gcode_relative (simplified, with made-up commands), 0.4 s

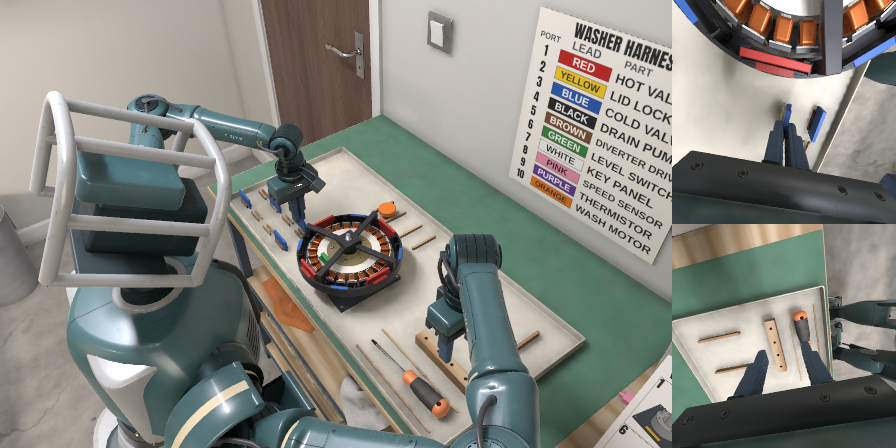R 407 -233 157, 0 1 -100, -100 -1 0, 46. L 401 298 69, 0 0 -100, -100 0 0, 5. Base. Camera 19 -561 878, 36 65 -67, 83 -55 -7

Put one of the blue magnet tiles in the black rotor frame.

T2 G91 G1 X39.8 Y-43.2 Z67.7 A-0.2 B-0.3 C18.1 S0.0
